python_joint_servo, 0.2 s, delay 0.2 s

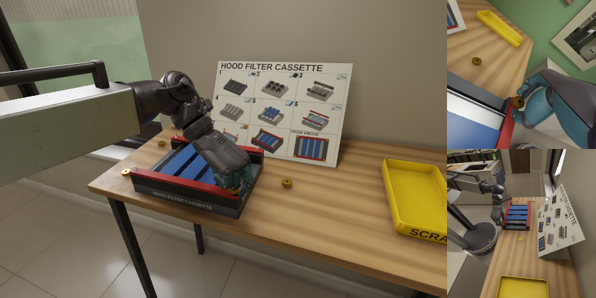R joints 32 86 187 -37 -81 86, 587 -463 87, 2 -1 -100, -40 -92 0, 33, tips 15 24 122, 23 72 123, 7 72 122, -9 31 78, -18 32 70. Torso joints 710. Base. Camera 171 -512 425, 85 13 -50, 12 -99 -6
arm.servo_j([0.561, 1.507, 0.187, -0.642, -1.414, 1.502])
arm.gripper.move(0.033)
arm.move_thumb(0.015, 0.024, 0.122)
arm.move_index(0.023, 0.072, 0.123)
arm.move_middle(0.007, 0.072, 0.122)
arm.move_ring(-0.009, 0.031, 0.078)
arm.move_little(-0.018, 0.032, 0.070)
torso.move(0.710)
base.move(0.000, 0.000, 0.000)

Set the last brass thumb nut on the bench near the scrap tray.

arm.servo_j([0.563, 1.513, 0.266, -0.569, -1.836, 2.070])
arm.gripper.move(0.021)
arm.move_thumb(0.015, 0.029, 0.122)
arm.move_index(0.023, 0.065, 0.123)
arm.move_middle(0.007, 0.065, 0.122)
arm.move_little(-0.018, 0.032, 0.071)
